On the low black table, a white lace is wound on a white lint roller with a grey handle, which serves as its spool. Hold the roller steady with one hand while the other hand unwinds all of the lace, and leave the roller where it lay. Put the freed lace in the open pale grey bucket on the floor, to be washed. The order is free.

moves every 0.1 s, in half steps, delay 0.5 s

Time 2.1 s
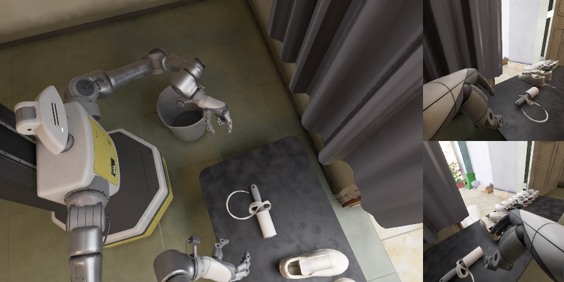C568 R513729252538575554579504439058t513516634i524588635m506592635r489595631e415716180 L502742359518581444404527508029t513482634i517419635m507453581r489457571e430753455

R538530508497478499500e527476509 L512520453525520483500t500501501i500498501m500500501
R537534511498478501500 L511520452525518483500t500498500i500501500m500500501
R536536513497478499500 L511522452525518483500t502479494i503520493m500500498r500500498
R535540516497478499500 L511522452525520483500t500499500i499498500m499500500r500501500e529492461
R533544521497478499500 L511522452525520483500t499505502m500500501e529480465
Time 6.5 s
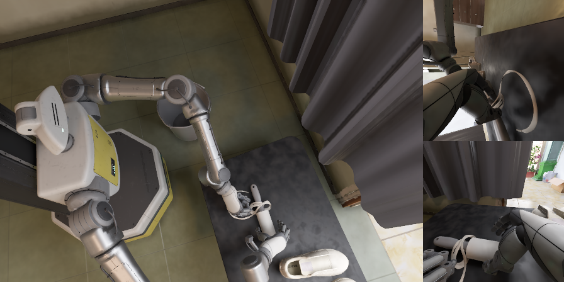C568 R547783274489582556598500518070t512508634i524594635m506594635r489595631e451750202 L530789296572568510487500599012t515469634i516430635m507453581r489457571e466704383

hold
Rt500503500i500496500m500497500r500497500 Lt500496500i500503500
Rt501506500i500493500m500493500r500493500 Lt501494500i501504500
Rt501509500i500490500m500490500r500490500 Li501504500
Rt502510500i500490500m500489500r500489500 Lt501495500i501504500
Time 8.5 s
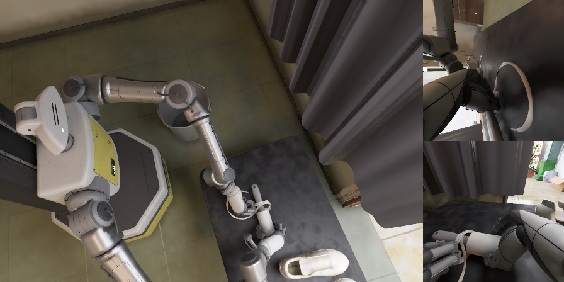C568 R547789275489582556598500518045t513519634i525579635m507582635r489581631e451753203 L534793297573568510487500599000t517456636i518443636m507453581r489457571e466707381

Rt502527495i499487498m500491498r500496499 Lt507452473m500500497r500500497
Rt502529493i499485497 Lt507452473m500500497r500499497
Rt502528494m499490498 Lt507452473m500500497r500499497
Rt501525495i499488498m499491498 Lt507452472m500500497r500499497
Rt501521496i499490498m500492498 L496496506t507452472m500500497r500499497
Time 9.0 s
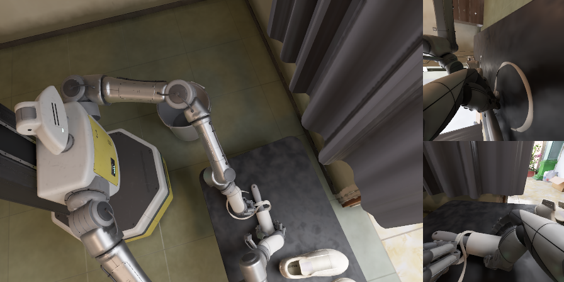C568 R547789275489582556598500518047t513518634i525579635m507581635r489581632e451753203 L534793297573568510487500599000t518454636i518444636m507453576r489457567e466707381

Rt501518497i499492498m500493498r501497500 L490494516t507452472m500500497
Rt500515498i499493499m500494499r501498500 L485490528t507452472m500499498r500499498
Rt500514498i499494499m500495499 L481488539t507452472m500499498r500498499
Rt500514498 L480490546t507452472
Rt500514498 L481492552t507452472
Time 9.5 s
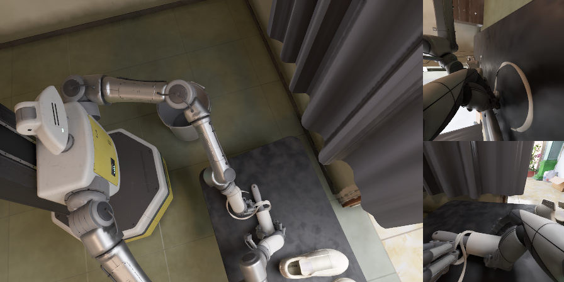C568 R547789275489582556598500518045t513518634i525579635m506581636r488581631e451753203 L534793297573568510487500599000t518454636i518444636m507453571r489455562e466707381

Rt500515498 L481494556t507452472
Rt501516498r500497499 L483494560t507452472
Rt501516498 L486494561t507452472
Rt501515498 L487494563t507452472
Rt501515498r500498500 L487492567t507452472
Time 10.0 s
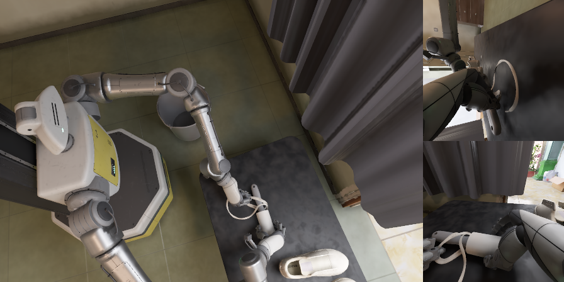C568 R547789275489582556598500518046t513518634i525579635m507581636r489581632e451753203 L530791307573568509487500599000t518454636i518444636m507452568r489453560e466706392

Rt501515498 L484492575t507452472
Rt501515498 L484488580t507452472
Rt501515498 L485482581t507452472
Rt501515498r500497499 L489466575t507453472
Rt501515498 L489450564t507453472
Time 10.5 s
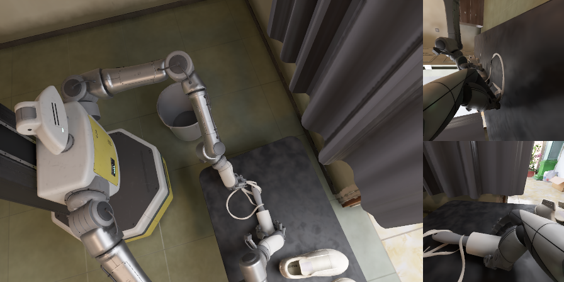C568 R547789275489582557598500518046t513518634i525579635m507581636r489581631e451753203 L526790324573568509487500599000t518454636i518444636m507452568r489453560e464704409

Rt501515498 L490440547496496500500t507452472
Rt501515498r500498500 L494436532485488501500t507453473
Rt501515498 L496428522476482501500t507453473
Rt501515498 L496416515473482500500t507453473
Rt501515498 L496404511470482499500t507453473
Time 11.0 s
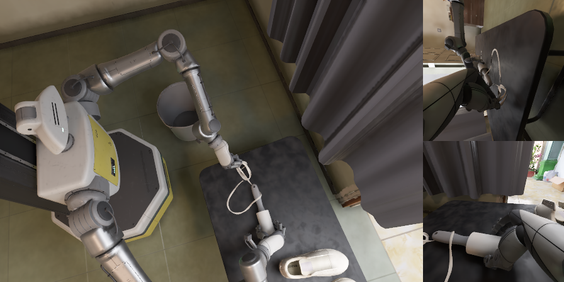C568 R547789275489582556598500518046t513518634i525579635m507581636r489581631e451753203 L522784345573568509487500599000t518454635i518443636m507452568r489453560e458698428

Rt501515498r500497499 L496396509472482498500t507453473
Rt501515498 L496392509473482500500t507453473
Rt501515498 L495390507473482500500t507453473
Rt501515498r500498500 L495390507473482500500t507453473
Rt501515498 L496392509472482498500t507453473
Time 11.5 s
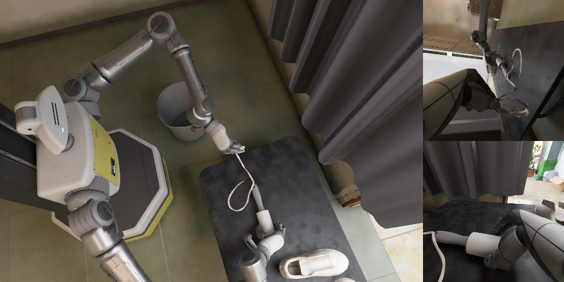C568 R547789275489582557598500518046t513518634i525579635m507581636r489581632e451753203 L520764352571570506475518595000t518453635i518443636m507452568r489453560e449691442

Rt501515498 L497390508472482498500t507453473
Rt500515498m500494498 L496390509475482499500t507453473
Rt500515498 L495392507475484499500t507453473
Rt500515498 L495390507472484498500t507453473
Rt501517498i499493499 L495392507473482500500t507453473
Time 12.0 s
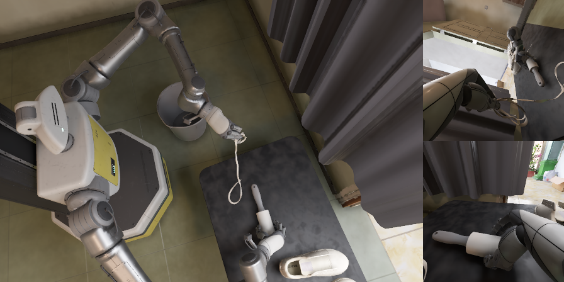C568 R547789275489582557598500518046t513518634i525579635m507581636r489581632e451753203 L519734354571571500459542581000t518453635i518443636m507452568r489453560e440684450

Rt501518497r500497499 L496392509473482500500t507453473
Rt501518497i499492499 L496392509474482497500t507453473
Rt501517497 L495392507474482497500t507453473
Rt500516497 L494392505473482500500t507453473
Rt500516498i500493499r501498500 L495392507473482500500t507453473e487460484
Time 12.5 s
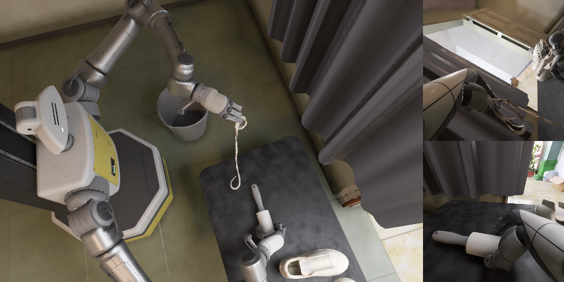C568 R547789275489582556598500518046t513518634i525579635m507581635r489581632e451753203 L518704355572570493447560560000t518453635i518443636m507452568r489453560e433677453

Rt500515498 L496396509475484499500t507453473
Rt500516498 L495402507477484498500t507453473
Rt500515498 L494422505481486498500t507453473
Rt500515498i499494499 L496448504488492499500t507453473
Rt500515498 L497472504493496499500t507453473
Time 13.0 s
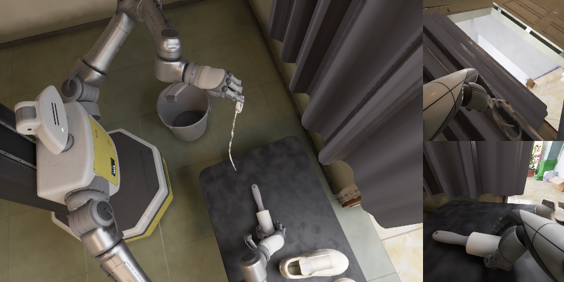C568 R547789275489582557598500518046t513518634i524579636m507581635r489581631e451753203 L517674357573567488439572533000t518453635i518443636m507452568r489453560e430668451

Rt500514498 L499488503t507453473
Rt500514498 Lt507453473
Rt500515498 Lt507453473
Rt501515498 Lt507453473
Rt501515498 Lt507453473
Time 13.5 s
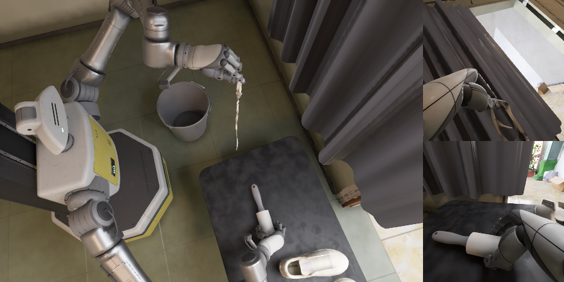C568 R547789275489582556598500518046t513518634i525579636m507581635r489581632e451753203 L516654358574565485436576513000t518453635i518443636m507452568r489453560e427659447

Rt501515498 Lt507453473
Rt501515498 Lt507453473
Rt501515498 Lt507453473
Rt501515498 Lt507453473
Rt501515498 Lt507453473
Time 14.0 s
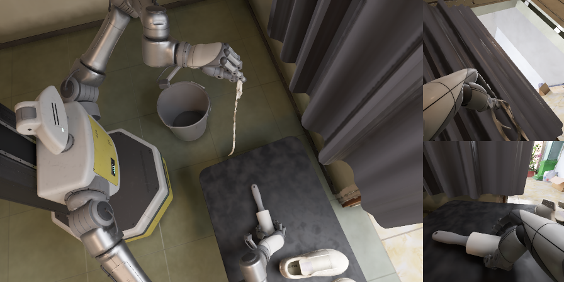C568 R547789275489582556598500518046t513518634i525579636m507581635r489581632e451753203 L516653358575565485437576512000t518453635i518443636m507452568r489453560e427659447

Rt501515498 Lt507453473
Rt501515498 Lt507453473
Rt501515498 Lt507453473
Rt501515498 Lt507453473
Rt501515498 Lt507453473
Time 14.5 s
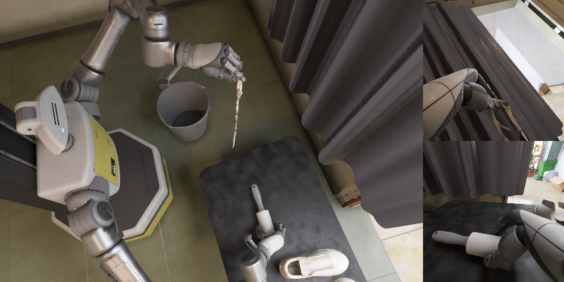C568 R547789275489582556598500518046t513518634i525579636m507581635r489581632e451753203 L516653358575565485437576512000t518453635i518443636m507452568r489453560e427659447

Rt501515498 Lt507453473
Rt501515498 Lt507453473
Rt501515498 Lt507453473
Rt501515498 Lt507453473
Rt501515498 Lt507453473
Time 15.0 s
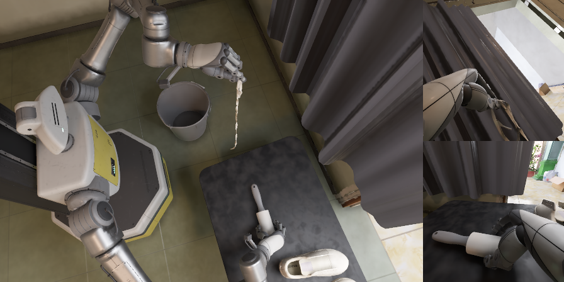C568 R547789275489582556598500518046t513518634i525579636m507581635r489581632e451753203 L516653358575565485437576512000t518453635i518443636m507452568r489453560e427659447

Rt501515498 Lt507453473
Rt501515498 Lt507453473
Rt501515498r500497499 Lt507453473
Rt501515498 Lt507453473
Rt501515498 Lt507453473
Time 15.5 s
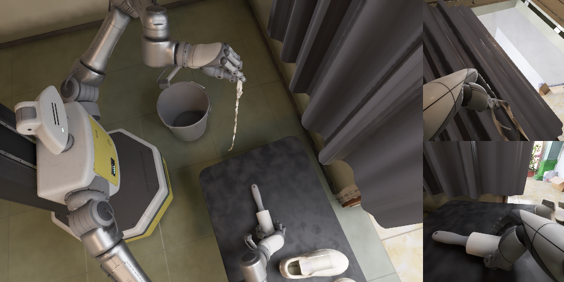C568 R547789275489582556598500518046t513518634i525579636m507581635r489581632e451753203 L516653358575565485437576512000t518453635i518443636m507452568r489453560e427659447

Rt501515498r500498500 Lt507453473
Rt501515498 Lt507453473
Rt501515498 Lt507453473
Rt501515498 Lt507453473
Rt501515498 Lt507453473
